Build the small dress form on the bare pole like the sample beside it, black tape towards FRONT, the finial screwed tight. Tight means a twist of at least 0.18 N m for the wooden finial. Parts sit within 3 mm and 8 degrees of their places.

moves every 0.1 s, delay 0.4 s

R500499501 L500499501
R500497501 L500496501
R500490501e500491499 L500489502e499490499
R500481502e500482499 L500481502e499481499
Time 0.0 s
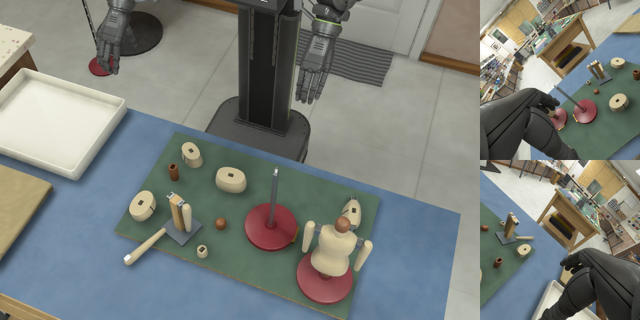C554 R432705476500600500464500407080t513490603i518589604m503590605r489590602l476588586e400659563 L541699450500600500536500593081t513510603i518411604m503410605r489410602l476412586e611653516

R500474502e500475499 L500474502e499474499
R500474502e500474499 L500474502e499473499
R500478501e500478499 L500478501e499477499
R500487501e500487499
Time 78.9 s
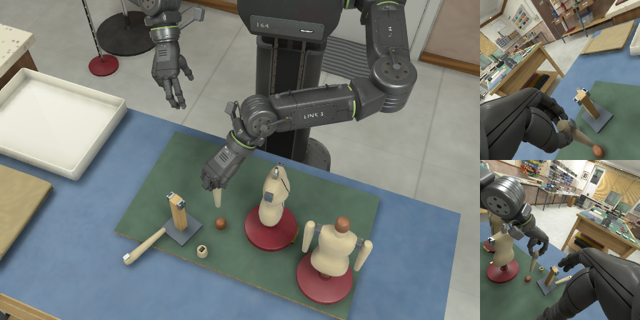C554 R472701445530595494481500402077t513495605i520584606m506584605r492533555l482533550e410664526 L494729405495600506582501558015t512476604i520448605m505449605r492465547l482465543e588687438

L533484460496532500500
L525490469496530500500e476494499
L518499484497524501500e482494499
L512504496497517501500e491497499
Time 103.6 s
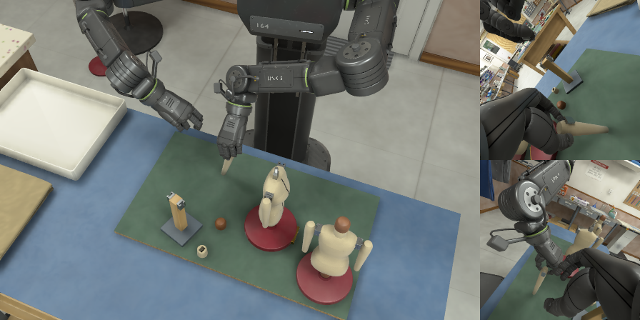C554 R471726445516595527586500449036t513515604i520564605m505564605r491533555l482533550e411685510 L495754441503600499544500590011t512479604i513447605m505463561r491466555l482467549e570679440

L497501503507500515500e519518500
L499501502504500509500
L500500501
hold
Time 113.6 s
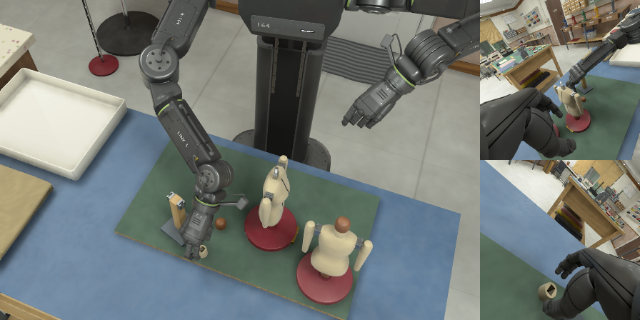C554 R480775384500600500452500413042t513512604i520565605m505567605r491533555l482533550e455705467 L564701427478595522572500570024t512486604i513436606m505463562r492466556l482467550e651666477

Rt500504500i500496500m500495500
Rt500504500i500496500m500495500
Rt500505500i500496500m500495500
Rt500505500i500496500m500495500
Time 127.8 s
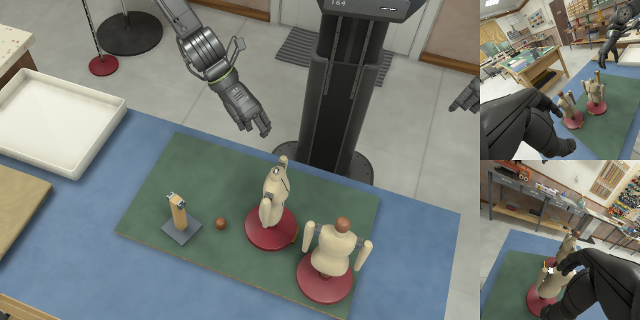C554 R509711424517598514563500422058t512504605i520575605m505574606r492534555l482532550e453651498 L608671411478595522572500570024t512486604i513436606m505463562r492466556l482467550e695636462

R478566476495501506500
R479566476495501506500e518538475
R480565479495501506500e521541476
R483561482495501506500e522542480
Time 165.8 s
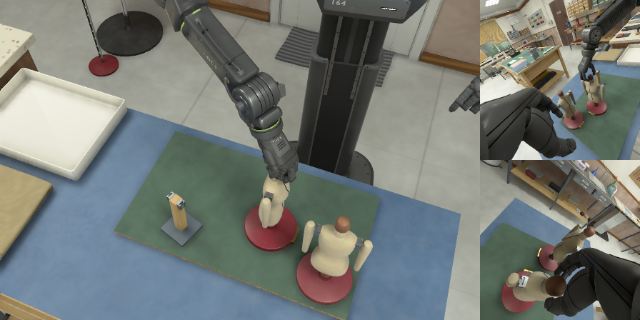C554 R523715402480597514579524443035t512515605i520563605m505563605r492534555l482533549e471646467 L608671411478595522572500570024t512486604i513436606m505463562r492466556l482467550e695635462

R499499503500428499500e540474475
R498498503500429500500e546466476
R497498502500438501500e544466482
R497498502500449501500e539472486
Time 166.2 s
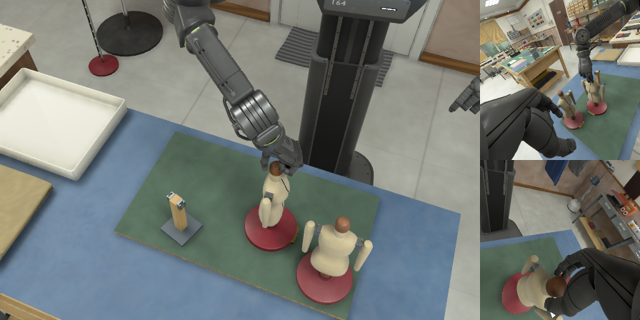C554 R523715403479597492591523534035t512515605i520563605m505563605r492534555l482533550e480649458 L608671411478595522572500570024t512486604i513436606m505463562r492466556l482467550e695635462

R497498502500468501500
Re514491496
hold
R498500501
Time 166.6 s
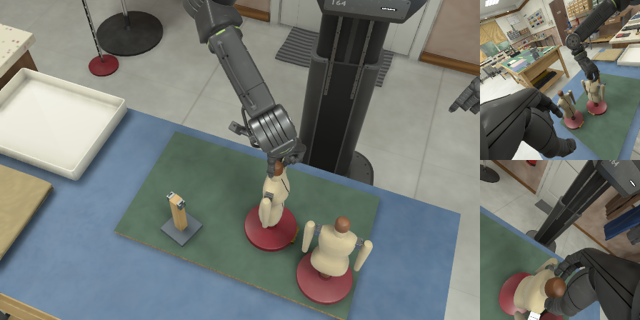C554 R523715403492598479539522589035t512515605i520563605m505563605r492534555l482533550e494637451 L608671411478595522572500570024t512486604i513436606m505463562r492466556l482467550e695635462

hold
Rt500504500i500497500m500497500
R499500501499502500500t500506500i500495500m500495500
R500500501499505500500i500495500m500495500
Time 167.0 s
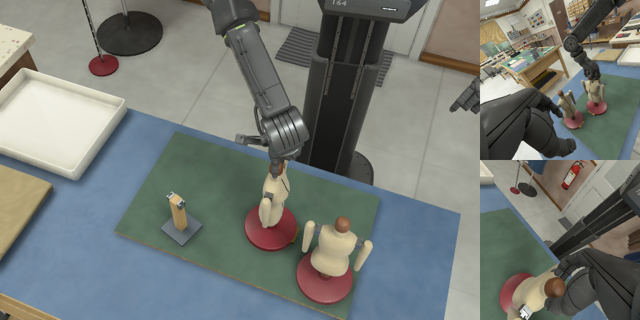C554 R523715403496598478520522596035t512515605i520563605m505563605r492534555l482533550e497635451 L608671411478595522572500570024t512486604i513436606m505463562r492466556l482467550e695635462

R500499501500511500500t500501500i500495500m500495500
R500499502500519500500t500502500i500499500m500499500e491508502
R500500501500532500500t501514497i499494499m500495498r500500499l500500499
R500500500500546500500t503526491i498489496m500489495r500500497l500500498e477512509
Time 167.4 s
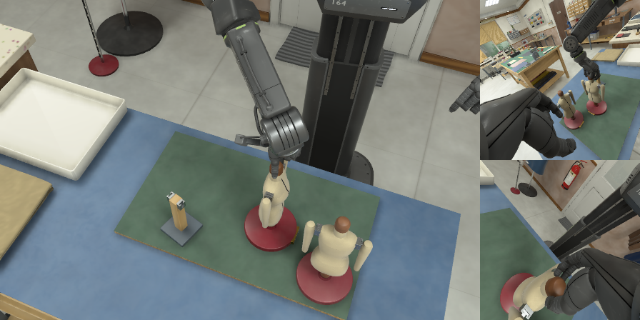C554 R523715403495597478520522595029t512518605i520560605m505560605r492534555l482533550e498635451 L608671411478595522572500570024t512486604i513436606m505463562r492466556l482467550e695635462

R500500500500558500500t505534486i498484495m499485494l501500498e469514514
R500500500499566499500l501500498e463516518
R500500500499570499500i498483495m500485494r500500498l501500498e461515523
R500499499499572499500t506532486r500500498
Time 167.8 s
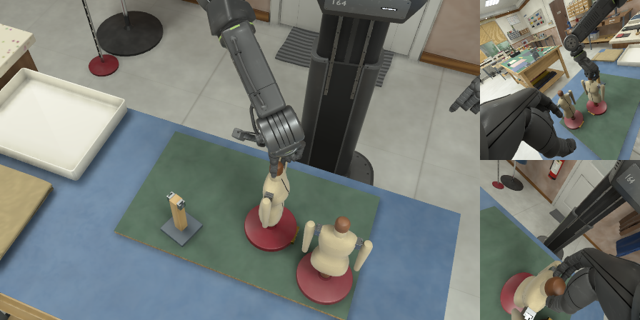C554 R523715403489597480546523586025t511520605i520558606m505558605r492534555l482533550e493637452 L608671411478595522572500570024t512486604i513436606m505463562r492466556l482467550e695635462

R499499499500572499500m500485494r500500498l500500498e474498521
R498500499500572499500e480492519
R498500499499572500500r500500498l500500498e483492518
R498500499499572500500e487495514
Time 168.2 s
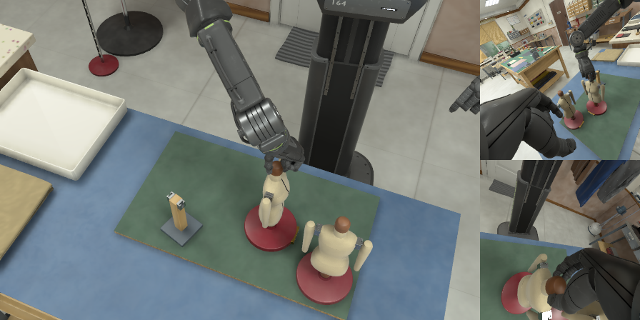C554 R523715402478597493593523528023t511522604i521557605m505557605r492534552l483533547e480641459 L608671411478595522572500570024t512486604i513436606m505463562r492466556l482467550e695635462

R497500500499572500500e490500510
R497500500499572499500i496482494r500501498l500501499
R497500500499573500500
R497500500499573500500
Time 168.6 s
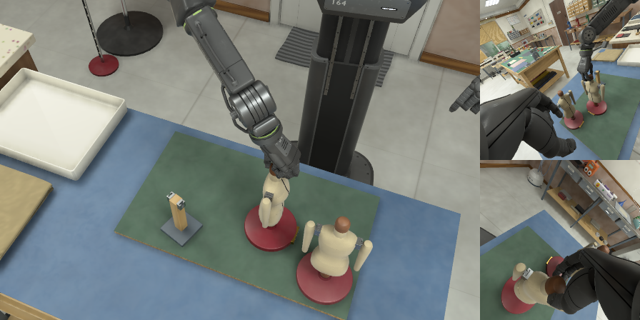C554 R523715402479597511587523456023t512522604i521557605m505557605r492534550l482533545e475639464 L608671411478595522572500570024t512486604i513436606m505463562r492466556l482467550e695635462

R496500501499573500500
R496500501499573500500
R496500502500573500500e528494479
R497500502500573500500e532492478
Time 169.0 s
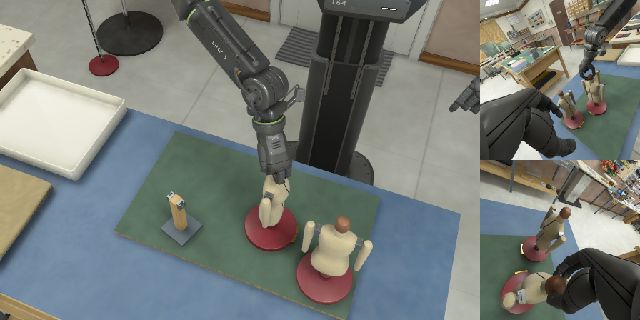C554 R523715402495597523523523405023t512522604i520558605m505557605r492534548l482534544e473637467 L608671411478595522572500570024t512486604i513436606m505463562r492466556l482467550e695635462

R497500503500573501500e538487478
R497499504500571501500e541485479
R498499504501563500500i499484494m500488495r500501499l500501499e539485483
R498499503500551500500e531489488
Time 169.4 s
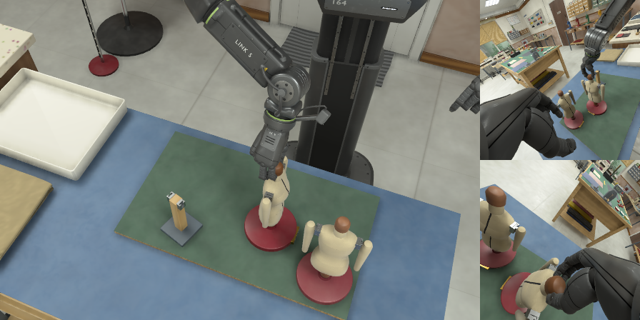C554 R523715402514597518442523422023t513521605i519557605m505556605r492535548l482534544e480635461 L608671411478595522572500570024t512486604i513436606m505463562r492466556l482467550e695635462

R498499502500533500500
hold
hold
hold
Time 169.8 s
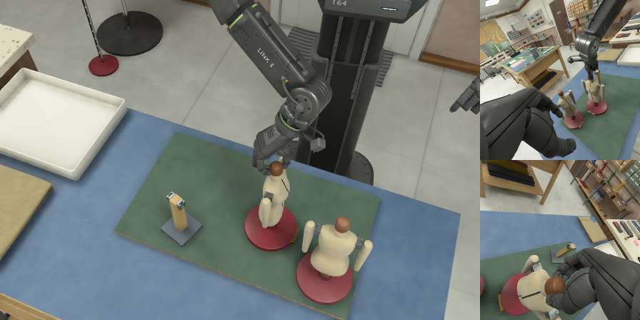C554 R522715403522597501403522491023t513520605i520556605m505555604r492535548l482534543e493630455 L608671411478595522572500570024t512486604i513436606m505463562r492466556l482467550e695635462

hold
R499500501500500500500
hold
Rt507534486r499501500
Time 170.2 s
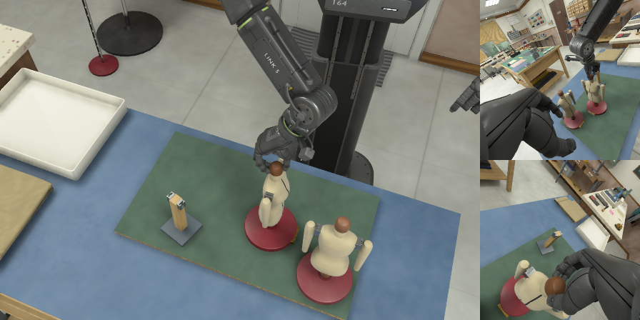C554 R522715403521598495404522519022t511520605i521556605m506556605r492535547l482535543e497629453 L608671411478595522572500570024t512486604i513436606m505463562r492466556l482467550e695635462

hold
Rt506529489i497487496m499489496
R498499501500493498500t502513497i499495499m500495499
R497499500500485498500t499500500i501500500m500501500r501499500
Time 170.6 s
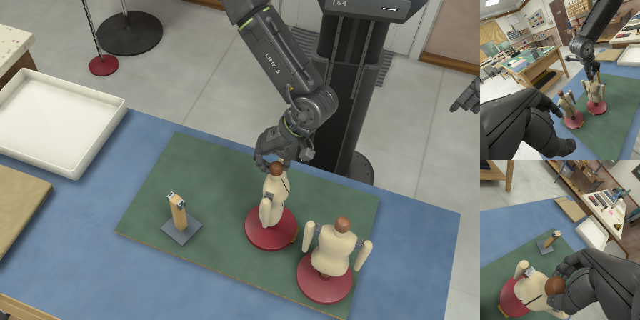C554 R523715403520598495404521519022t511521605i521556605m506556605r492536547l482535543e498629453 L608671411478595522572500570024t512486604i513436606m505463562r492466556l482467550e695635462

R497499500500469498500t499499500i501501500
R498499499500453499500t499499500i500502500m500502500
R500499499501441499500t499500499i500503500m500503500
R501499499500434500500t500498499i500505500m500505500e469508515
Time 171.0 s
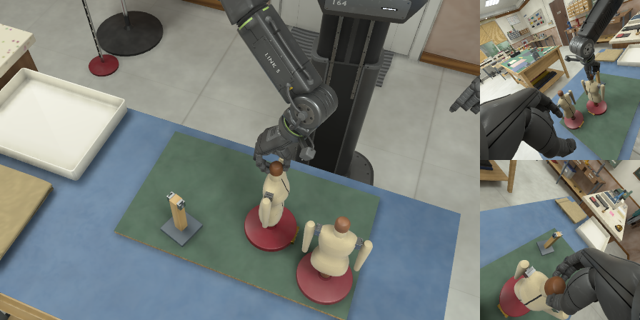C554 R522715403521598497403521513025t512519605i521556605m505556605r491536547l482535543e497629453 L608671411478595522572500570024t512486604i513436606m505463562r492466556l482467550e695635462

R502499500500431500500t500497499i499505500m500505500r500498502l500499501e458523519
R501500500500431500500t501498500i499503500r500499505l500498505
R501499500500431499500t501500500l500499504
R501499500499430499500r499500503
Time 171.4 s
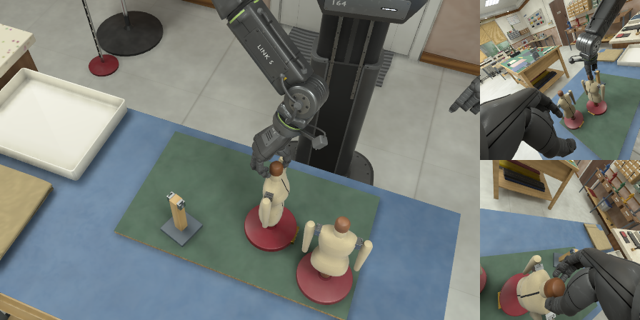C554 R522715402521597509410522463030t512516605i521559605m505559605r492535547l482535543e492628456 L608671411478595522572500570024t512486604i513436606m505463562r492466556l482467550e695635462

R502499501499430499500r499500504l501500503
R503499501499430499500t500501500l501499502
R503499501499430499500r500500502l501499502e488516507
R502499501499430499500r500500501l500500501
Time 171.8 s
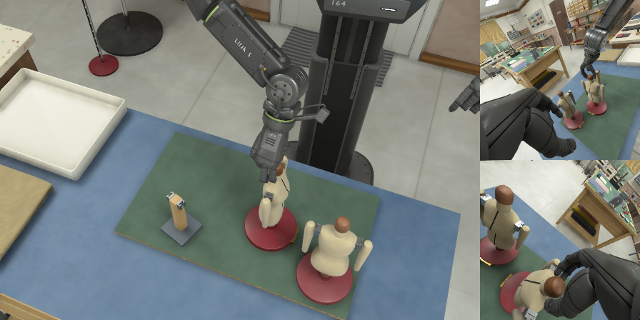C554 R522715402507597522466523409036t512514604i521563605m505563605r492534552l482533547e479634462 L608671411478595522572500570024t512486604i513436606m505463562r492466556l482467550e695636462

R502499501499430499500l500500501
R502499502499430499500
R501499503500430499500e509526487
R501499504500430499500e517518481
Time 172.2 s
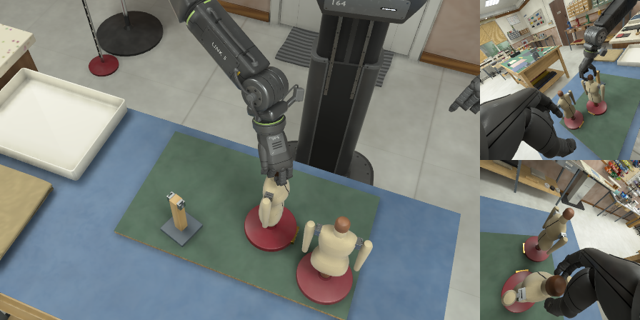C554 R523715402488597521546524414035t512515604i520563605m505563605r491534555l482533549e473639467 L608671411478595522572500570024t512486604i513436606m505463562r492466556l482467550e695636462

R501499504500430499500e522511479
R501500504500431499500e529499475
R500500504500431499500e534486475
R499499504500431500500e539476475
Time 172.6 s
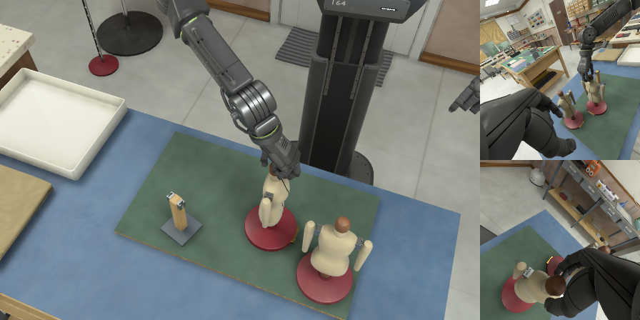C554 R523715402477597506594524477035t512515604i520563605m505563605r491534555l482533550e473648465 L608671411478595522572500570024t512486604i513436606m505463562r492466556l482467550e695635462

R498498503500438500500e538473480
R497498502500448501500e537473483
R497498501500466501500e527481489
hold
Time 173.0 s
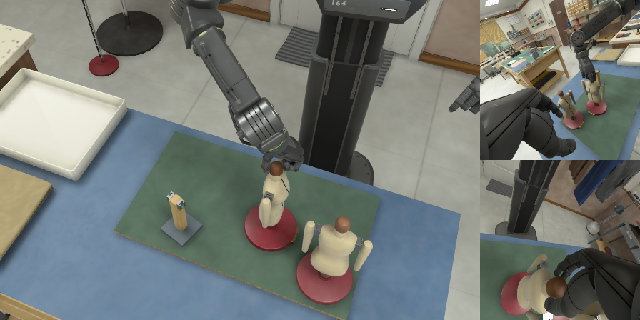C554 R523715403482597487581522555035t512515604i520563605m505563605r491534555l482533550e481648458 L608671411478595522572500570024t512486604i513436606m505463562r492466556l482467550e695636462

R498499501499494500500
hold
hold
R499500502500502500500t500501500i499499500m500499500
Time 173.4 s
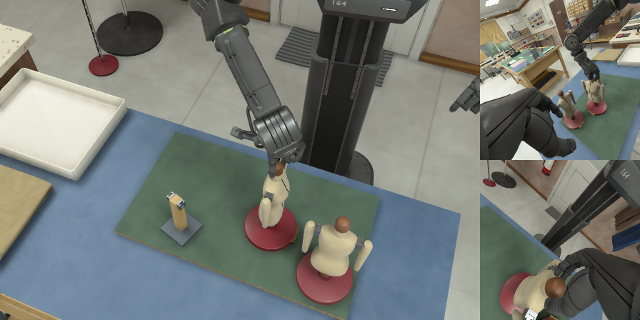C554 R523715403492598479537522590035t512515604i520563605m505563605r491534555l482533550e493639452 L608671411478595522572500570024t512486604i513436606m505463562r492466556l482467550e695636462

R500500502500505500500t500505500i499495500m500496500
R500500502500511500500
R500500501500518500500t500504500i500496500m500496500e498499501
R500500501500531500500t500499500i500496500m500496500
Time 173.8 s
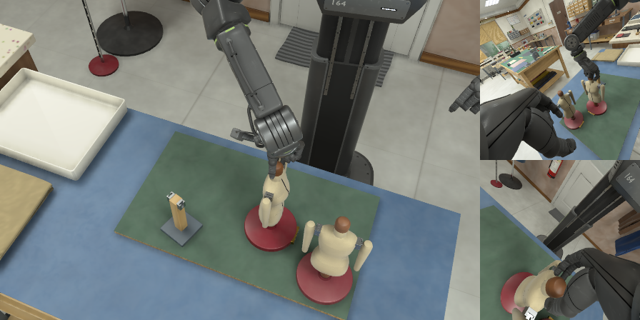C554 R523715403492597479536523590034t512515604i520562605m505563605r491534555l482533550e493638452 L608671411478595522572500570024t512486604i513436606m505463562r492466556l482467550e695636462

R500500500500545500500i500501500m500496500e482505509
R501500500500557500500t501511498i499495499m500496499r500500499l500500499e471512515
R500500499500564500500t502524493i499489497m499490496r500500497l500500498e466515519
R499499498500568499500t504532488i498484495m499486494l501500498
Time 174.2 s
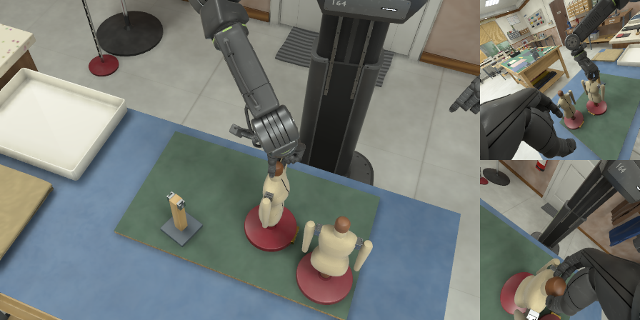C554 R523715403488597481554523581027t512518604i520558605m505559605r491534555l482533550e492638453 L608671411478595522572500570024t512486604i513436606m505463562r492466556l482467550e695635462

R499499498499570499500m499486494l501501498e471502522
R499499498499570499500t505530488i498483494m500484493r500500498l501501498
R498499498499568499500r500500498e483492517
R498499499499558499500m500484494r500500498l500500498e488494513
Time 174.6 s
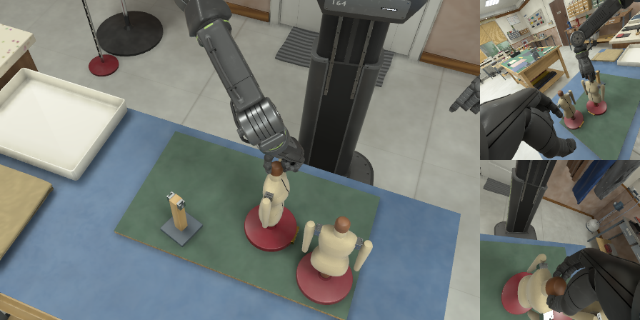C554 R523715403478597492591524534024t511521604i520557605m505558605r491534553l482533549e484640457 L608671411478595522572500570024t512486604i513436606m505463562r492466556l482467550e695636462

R498499500499546499500e490499510
R498499500499538500500r500500498l500500498e493500507
R498499500500535500500
R498499500500534500500e498500502
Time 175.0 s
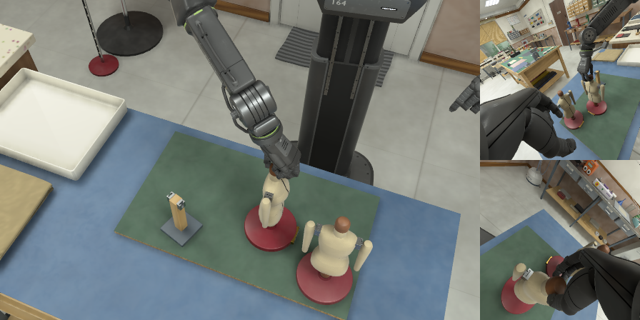C554 R523715402480597512583523449023t512521604i521556605m506557605r492534551l482534546e475639465 L608671411478595522572500570024t512486604i513436606m505463562r492466556l482467550e695636462

R498499500500534500500i496484495r500501498l500501499
R498499500500534500500e501500499
R497499501500534500500e501503498
R497499501500534500500
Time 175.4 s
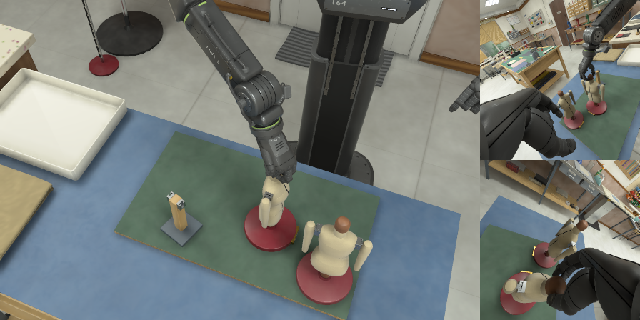C554 R523715402487597518557522421023t512521604i521556605m506557605r492534549l482534544e473638467 L608671411478595522572500570024t512486604i513436606m505463562r492466556l482467550e695635462

R497499501500534500500
R497499501500534500500
R497499501500534500500
R497499502500534500500t507531487r500501499l500501499
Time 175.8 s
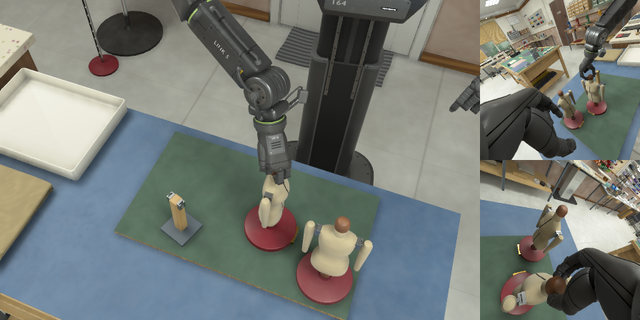C554 R523715402496597522517522404023t511521604i520557605m506557605r492535548l482535543e473638467 L608671411478595522572500570024t512486604i513436606m505463562r492466556l482467550e695635462

R497499502500534500500
R496499502501534500500e512497490
R497499503501534500500e514496489
R497499503501534501500
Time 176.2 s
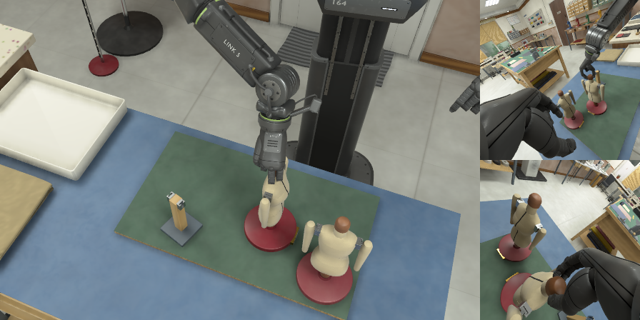C554 R523715402504598522483522404023t510521604i520556605m506557605r492535548l482535543e474638465 L608671411478595522572500570024t512486604i513436606m505463562r492466556l482467550e695635462

R497499504501533501500t510531487m498484493r500501500e517494488
R497499504501527500500e514496490
R498499504500520500500e510497493
R499499502500495500500t513531487e499502500
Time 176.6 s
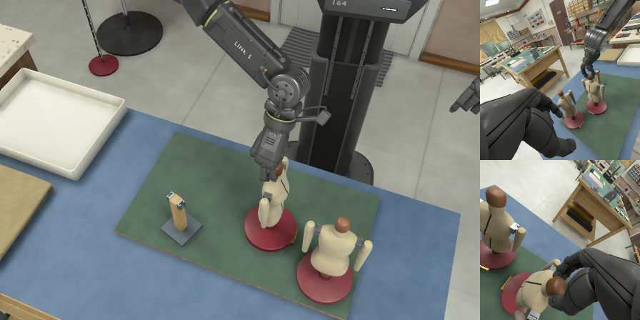C554 R523715402513597518447522418023t509521604i520556605m506558605r492535547l482536542e478637463 L608671411478595522572500570024t512486604i513436606m505463562r492466556l482467550e695635462

hold
hold
hold
Rt512531487i497483494
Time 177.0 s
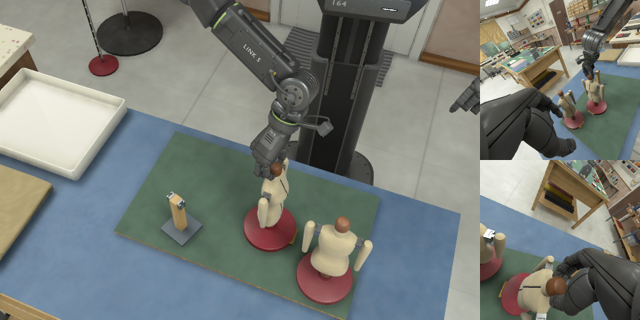C554 R522715402517598514427522435022t508522604i521556605m504557605r492536547l482536542e481636460 L608671411478595522572500570024t512486604i513436606m505463562r492466556l482467550e695635462

R500499501500498500500t508521493i498489496m500490496
R500499501500491500500t502505499i499497499m500498499
R500499501500479500500t500499500i500501500m500501500
R501499501501462500500t500499500i500501500m500501500
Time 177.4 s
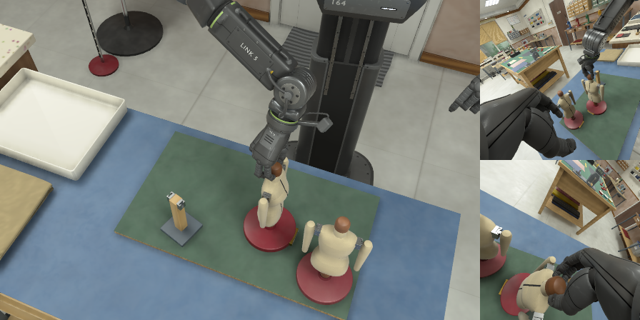C554 R522715402515598516433522429022t510521604i521556605m504557605r492536547l482536542e481636460 L608671411478595522572500570024t512486604i513436606m505463562r492466556l482467550e695635462

R502499501501448500500t500499500i500502500m500502500e485502513
R502499501501437500500t500498500i500502500m500502500
R502499502500435500500t500494500i499505500m500506500r500500501l500500501
R502499501499441499500t501496500i499504500m501506500r500497503l501498503
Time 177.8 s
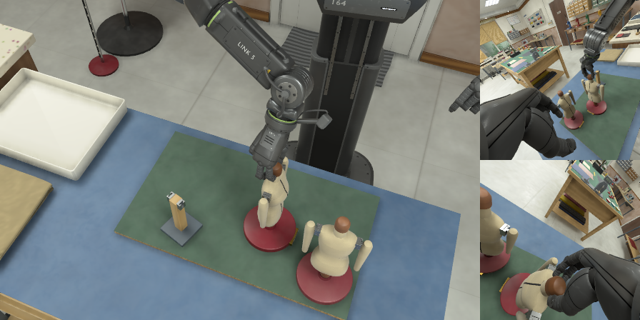C554 R522715402513598518445522419026t511519604i521558605m504558605r492536547l482536542e479636461 L608671411478595522572500570024t512486604i513436606m505463562r492466556l482467550e695635462

R501499501499454499500t502498500m501504500r500499504l500499503e492510505
R500499501499472499500m501499500r500498504l500498504
Rr500500505
R500500502l500500502
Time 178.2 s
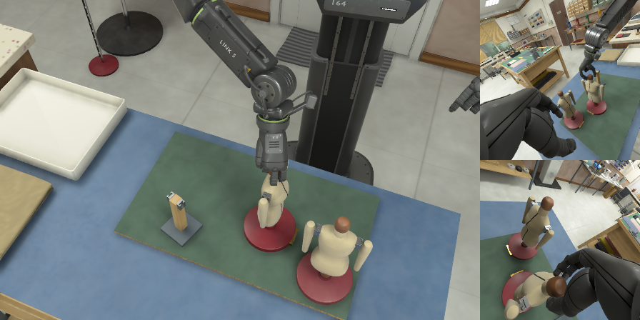C554 R523715402497597523512524404034t510516604i521562605m504563605r492536547l481535543e474638466 L608671411478595522572500570024t512486604i513436606m505463562r492466556l482467550e695636462

Rr500500503l501500503
hold
hold
R499500500t500501500i500498500m500499500
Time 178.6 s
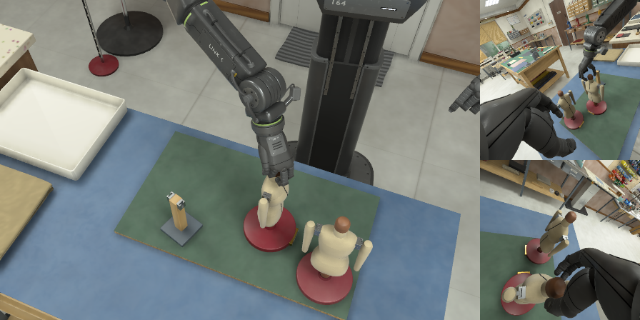C554 R523715402490597520543523413036t512515604i520564605m505564605r492534553l482533547e472641467 L608671411478595522572500570024t512486604i513436606m505463562r492466556l482467550e695635462

R498500500t500505500i500495500m500495500
R498499500i500495500
Rt500504500i500494500m500495500
R499499501t500499500i500494500m500495500
Ri499499500m500498500
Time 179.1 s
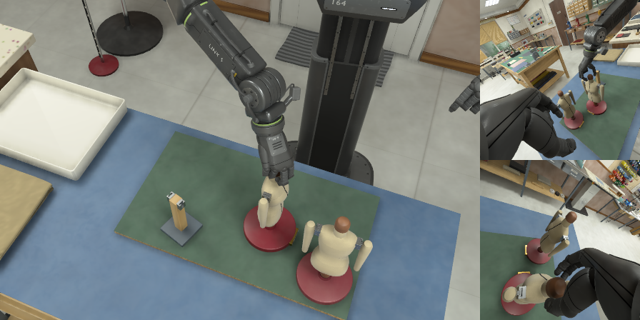C554 R523715402490597520543523413034t512515604i520563605m505563605r492534555l482533550e472641467 L608671411478595522572500570024t512486604i513436606m505463562r492466556l482467550e695635462

Rt501512497i499494498m500495498r500500499l500500499
Rt502525493i498488496m500490496r500500498l500500498
Rt503532488i498484494m500486493r500500497
Rl500500498
Rt503530488i497482494m499485493r500500498l501500498
